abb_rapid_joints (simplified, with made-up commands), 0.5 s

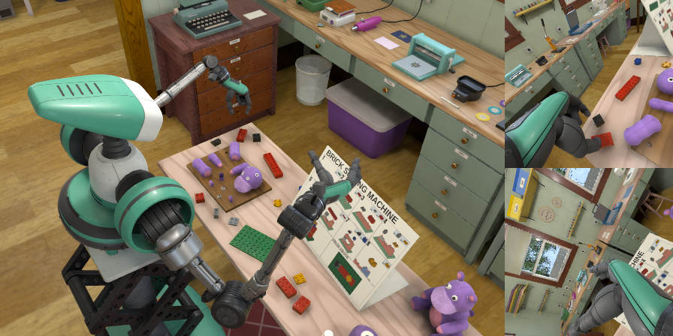R joints 22 37 44 123 75 -74 94, 454 -365 464, 59 79 13, 79 -55 -27, 96, tips 15 -12 123, 21 106 124, 4 106 125, -13 107 122, -28 104 102. L joints 59 35 -19 67 70 -86 -27, 610 297 145, -12 -20 -97, -80 60 -3, 27, tips 15 -17 125, 15 -76 125, 6 -44 74, -10 -40 66, -22 -39 60. Torso joints 240. Base. Camera -203 -948 1254, 41 59 -69, 81 -58 -1
T_ROB_R: MoveAbsJ [22.3,37.0,43.5,123.5,75.1,-74.3,93.8], v10, fine, tool0;
T_ROB_R: g_MoveTo 96.0;
T_ROB_R: Set_thumb [14.9,-12.0,123.1];
T_ROB_R: Set_index [21.1,105.6,124.2];
T_ROB_R: Set_middle [3.9,106.3,125.3];
T_ROB_R: Set_ring [-12.5,106.7,121.6];
T_ROB_R: Set_little [-28.1,104.4,102.2];
T_ROB_L: MoveAbsJ [58.7,34.9,-18.9,66.9,69.8,-85.9,-26.8], v10, fine, tool0;
T_ROB_L: g_MoveTo 27.3;
T_ROB_L: Set_thumb [14.9,-17.4,124.6];
T_ROB_L: Set_index [14.8,-75.8,125.0];
T_ROB_L: Set_middle [6.2,-43.6,74.3];
T_ROB_L: Set_ring [-10.0,-40.1,66.3];
T_ROB_L: Set_little [-21.6,-39.0,59.9];
Set_torso [240.0];
Set_base [0.0,0.0,0.0];

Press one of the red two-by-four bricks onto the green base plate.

T_ROB_L: MoveAbsJ [55.8,33.6,-22.0,60.0,66.6,-77.6,-48.6], v200, fine, tool0;
T_ROB_L: g_MoveTo 27.8;
T_ROB_L: Set_thumb [14.8,-17.4,124.6];
T_ROB_L: Set_index [14.6,-75.8,125.0];
T_ROB_L: Set_middle [6.2,-43.6,74.5];
T_ROB_L: Set_ring [-10.0,-40.1,66.5];
T_ROB_L: Set_little [-21.2,-38.4,59.5];
Set_base [0.0,0.1,0.0];
